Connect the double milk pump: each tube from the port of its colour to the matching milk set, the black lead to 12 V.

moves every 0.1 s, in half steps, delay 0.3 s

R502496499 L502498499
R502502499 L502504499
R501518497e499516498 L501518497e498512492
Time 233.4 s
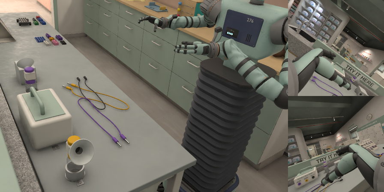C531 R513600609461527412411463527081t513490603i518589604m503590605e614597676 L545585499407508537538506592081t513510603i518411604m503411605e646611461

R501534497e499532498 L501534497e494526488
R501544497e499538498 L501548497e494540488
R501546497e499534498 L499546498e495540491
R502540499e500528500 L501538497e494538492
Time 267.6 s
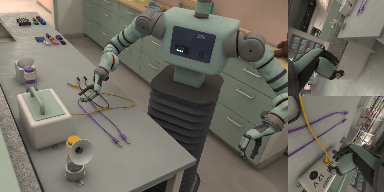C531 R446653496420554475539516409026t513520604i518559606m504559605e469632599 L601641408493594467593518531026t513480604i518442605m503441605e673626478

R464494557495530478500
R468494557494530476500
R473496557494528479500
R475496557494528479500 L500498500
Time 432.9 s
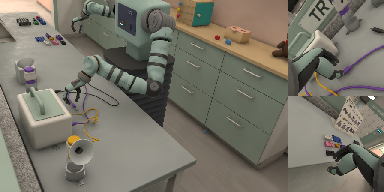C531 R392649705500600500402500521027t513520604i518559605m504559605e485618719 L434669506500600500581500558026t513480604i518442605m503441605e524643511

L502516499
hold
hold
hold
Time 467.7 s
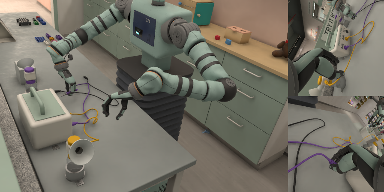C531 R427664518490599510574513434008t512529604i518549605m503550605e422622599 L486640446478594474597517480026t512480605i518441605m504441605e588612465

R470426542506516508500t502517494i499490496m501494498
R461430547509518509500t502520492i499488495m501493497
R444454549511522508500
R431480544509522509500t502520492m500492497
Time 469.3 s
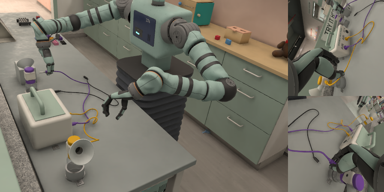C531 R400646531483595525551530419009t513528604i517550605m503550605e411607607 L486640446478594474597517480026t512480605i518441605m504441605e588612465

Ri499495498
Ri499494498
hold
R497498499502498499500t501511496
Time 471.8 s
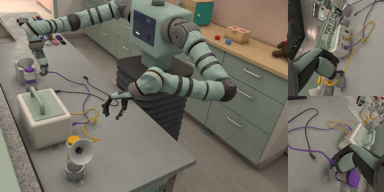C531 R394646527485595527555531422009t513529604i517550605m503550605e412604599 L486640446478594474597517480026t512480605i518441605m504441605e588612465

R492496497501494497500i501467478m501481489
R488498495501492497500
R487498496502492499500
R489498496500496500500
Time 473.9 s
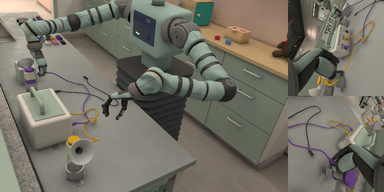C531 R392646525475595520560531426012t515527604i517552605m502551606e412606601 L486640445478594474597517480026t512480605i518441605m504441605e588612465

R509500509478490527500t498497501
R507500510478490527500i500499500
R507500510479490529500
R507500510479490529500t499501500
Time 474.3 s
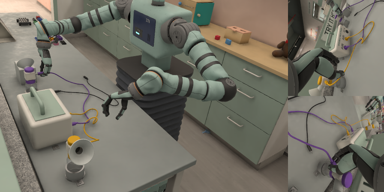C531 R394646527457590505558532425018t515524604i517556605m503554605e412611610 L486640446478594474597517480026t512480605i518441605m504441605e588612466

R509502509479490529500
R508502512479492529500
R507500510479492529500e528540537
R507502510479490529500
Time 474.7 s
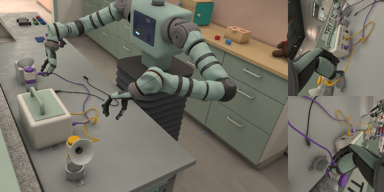C531 R395646527439578487557532424019t513523604i517555605m503555605e415618620 L486640446478594474597517480026t512480605i518441605m504441605e588612465

R507502510479490529500
R506502508480490526500
R506502508483492524500
R505502506486494521500
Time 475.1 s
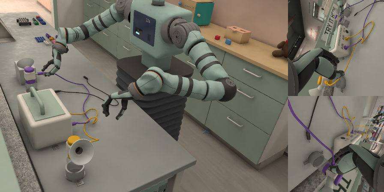C531 R396647529425559471555532423019t513524604i517555605m503555605e421626629 L486640446478594474597517480026t512480605i518441605m504441605e588612465

R505500504490496512500
hold
hold
hold
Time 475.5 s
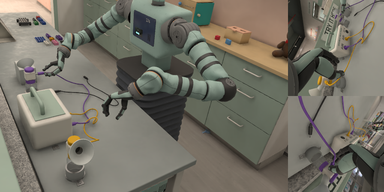C531 R397647529418540459554532422019t513524604i517555605m503555605e426631635 L486640446478594474597517480026t512480605i518441605m504441605e588612465

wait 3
R505498504
R505498506
hold
R502498504
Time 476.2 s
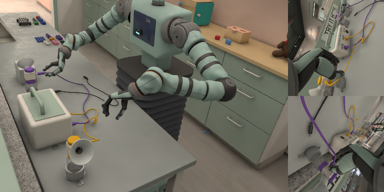C531 R397647530418538458554531422019t513524604i517555605m503555605e427632636 L486640446478594474597517480026t512480605i518441605m504441605e588612465

hold
hold
hold
R501496502
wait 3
Rt500511500i500491501m501486496
Ri500491500m501484494
hold
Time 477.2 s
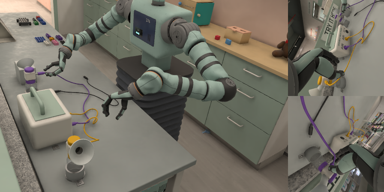C531 R398647530418538458554531422019t513524604i517555605m503555605e427632637 L486640446478594474597517480026t512480605i518441605m504441605e588612465

Rm500491495
Rm500497498
Rt500503499
Rm499500500
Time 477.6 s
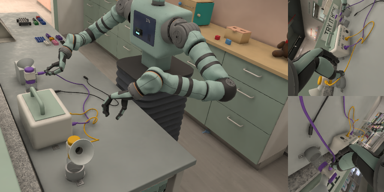C531 R398647530418538458554531422000t513533605i517548606m504540600e427632637 L486640446478594474597517480026t512480605i518441605m504441605e588612465

Rt500502499
hold
Rt500503499
Rt500505498m501500500
Rt501506498
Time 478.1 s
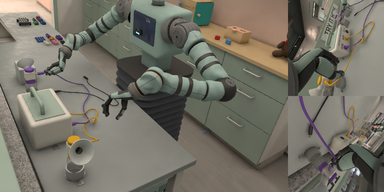C531 R397647530418538458554531422000t513533605i517548606m503539599e427632637 L486640446478594474597517480026t512480605i518441605m504441605e588612465

R501498502t501508497
R495496498t501508497
R487496493t501509497
R484498490i500496500
R482498487t499508498i500493499
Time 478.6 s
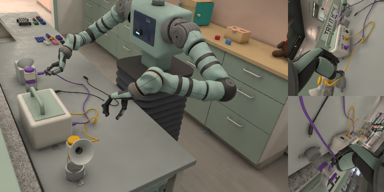C531 R397647530418538458554531422000t513534604i517548606m504539599e427632637 L486640446478594474597517480026t512480605i518441605m504441605e588612465

R482500487t498506499i500490498
R482500487499500498500t496504500i499489496
R477498485t494503499m499502502
R475498481t492502499m498503503
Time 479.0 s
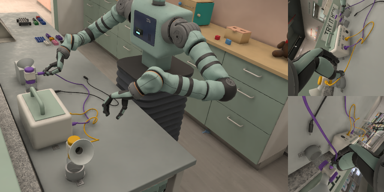C531 R395647528418539458554531422000t515536604i518548607m504538598e426631634 L486640446478594474597517480026t512480605i518441605m504441605e588612465

R472500481
R476500483t497498499m500503502
R483498488t497498498m501504502
Rt496499497m502507504
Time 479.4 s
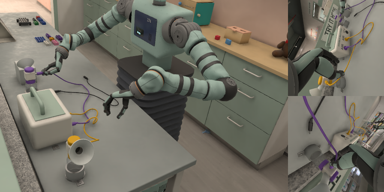C531 R393647527418539458554530422000t514535605i518545606m504537598e425630633 L487640446478594474597517480026t512480605i518441605m504441605e588612465

Rt494500498m503509505
Rt492501499m504511507
Rt490503500m502514509
hold
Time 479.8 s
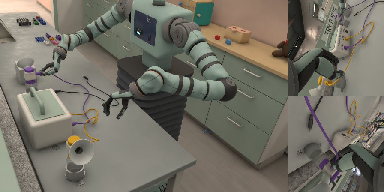C531 R392647526418539458555531422000t515533603i518543605m504536597e424630632 L487640446478594474597517480026t512480605i518441605m504441605e588612465

hold
Rt495501500m498504503
R486500489m498506504
Rm497507505
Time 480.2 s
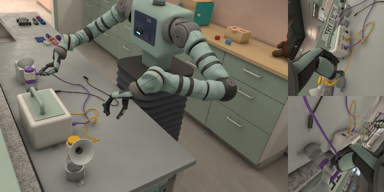C531 R392647526418539458555530422000t514534604i519544605m505537598e424630632 L487640446478594474597517480026t512480605i518441605m504441605e588612465

R487498491t498495501i500505500m498513508
R495496498t498487501i500514500m499523510
R503496505t498482500i500519499m500530509
R502498504499500498500t499486500i499518498m500532508
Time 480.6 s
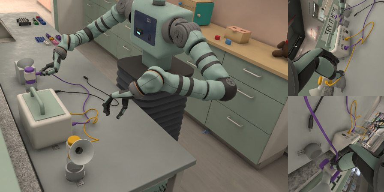C531 R392647527418539458555531422000t514534604i518544605m504536597e424630632 L487640446478594474597517480026t512480605i518441605m504441605e588612465

R499498503t500495500i499507500m502531506
R507484505i500499501m501512502
R518470513t501502500m500494499e503500505
R524464521501502497500i500496501m499487499
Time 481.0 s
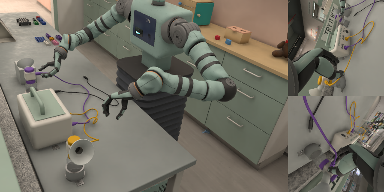C531 R393647527418539458555530422032t512518604i518562604m503564606e425630634 L486640446478594474597517480026t512480605i518441605m504441605e588612465

R523464527503502492500t500501500i500498500m499489498
R515470533504504482500
R506478538505506475500
R497484542505508470500m500499500
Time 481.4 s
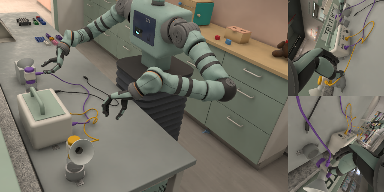C531 R396641530419541459555529422029t513519604i518559605m504562606e425629635 L486640446478594474597517480026t512480605i518441605m504441605e588612465

R493488544506508468500
R487494545508508467500
R483500547508508467500
R479504547506510468500
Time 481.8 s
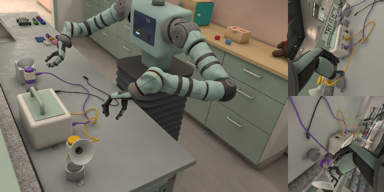C531 R397638539427558464556522420026t513520605i518558605m503559605e422623641 L486640446478594474597517480026t512480605i518441605m504441605e588612465

R476506546506510468500e497476524
R479506542507508470500
R481504537507506474500
R485502528503504480500
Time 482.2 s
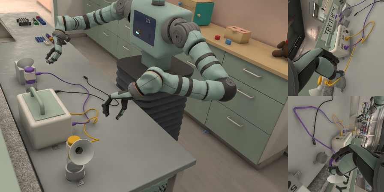C531 R394639549441576472554512417026t513520605i518559605m503558605e419615648 L486640446478594474597517480026t512480605i518441605m504441605e588612465

R489500519503504487500
R496500511502502495500
hold
hold
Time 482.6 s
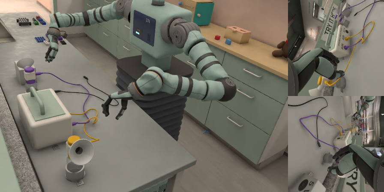C531 R390641556455586477552505415026t513520605i518559605m503558605e419611652 L486640446478594474597517480026t512480605i518441605m504441605e588612465

R501496502500500500500
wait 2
Rt500497500i500505501m500497498
Rt500488502i498515502m500486489
Rt500477500i496524500m501480475
Rt500474499i495525498m502483466
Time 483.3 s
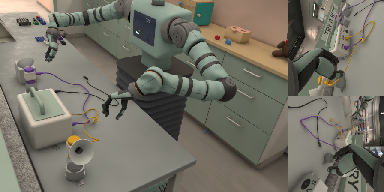C531 R390641557456587478552505415027t513519605i518559605m503558605e419610652 L486640446478594474597517480026t512480605i518441605m504441605e588612465

Rt501480497m502490471
Rt500489498
Rt500495499
Rm500500496
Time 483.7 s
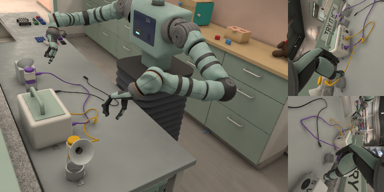C531 R390641557456587478552505415055t513494604i513586605m505537571e419610652 L486640446478594474597517480026t512480605i518441605m504441605e588612465

Rm500501497
R503500501t500502501i500493501
R502510499500500496500t500508501i500487494
R500520500501502493500t500511498i500484489
R500524500503502492500t500512494i500488487
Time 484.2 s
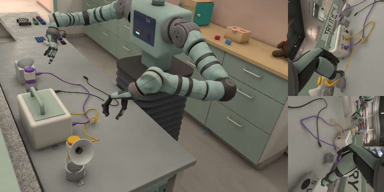C531 R390641557456587478552505415060t513489603i513588604m505536563e419610652 L486640446478594474597517480026t512480605i518441605m504441605e588612465

R500524500503502492500i501490492
R500524500503502492500i501490496
R501524502502502490500t501500491i501490499
R501524502500502491500t500501488i501495500
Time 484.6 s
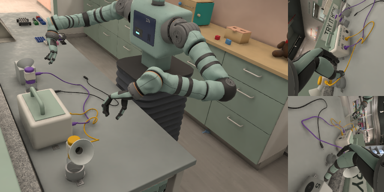C531 R390647556461590480551503414035t512505604i513568592m505537563e419613651 L486640446478594474597517480026t512480605i518441605m504441605e588612465

R502526499501502493500t500507490i500497500
R502526499502502495500t501510494
R503524496502502495500t501510497
R504524495t500507499i500496499
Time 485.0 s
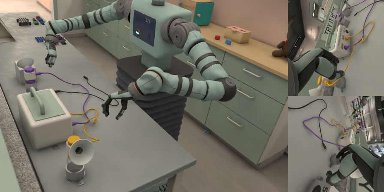C531 R390653556467593481550500413028t513508594i514560592m505537563e420615649 L486640446478594474597517480026t512480605i518441605m504441605e588612465

R506524495501502497500t500510498i502487495m500500498
R508522494t500501499i500500501m499500500
R507522492t500501500i499504501
R507524492m500500501
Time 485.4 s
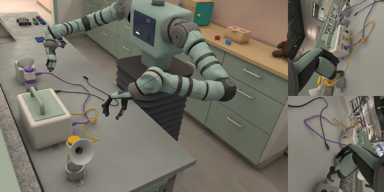C531 R390658555470594483549500413017t514517591i514557591m505537563e420617648 L486640446478594474597517480026t512480605i518441605m504441605e588612465

R509522491
R510520493
R508520494
R505510497
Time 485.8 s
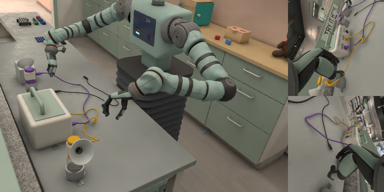C531 R392664553470594483549500413015t514520590i514559591m505536562e421621645 L486640446478594474597517480026t512480605i518441605m504441605e588612465

hold
hold
R501498502
hold
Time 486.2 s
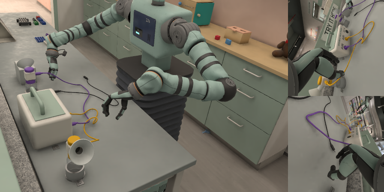C531 R393668552470594483549500413016t513520590i514559591m505537562e423623644 L486640446478594474597517480026t512480605i518441605m504441605e588612465

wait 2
R510500488
R519506475
R525508469
R527508469
R527508469
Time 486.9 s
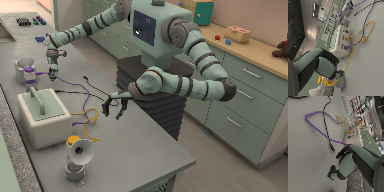C531 R394668550470594483549500413016t513520590i514559591m505537562e423624643 L486640446478594474597517480026t512480605i518441605m504441605e588612465

R527508469500498500500
R527510469
R523512470e511520472
R517518480
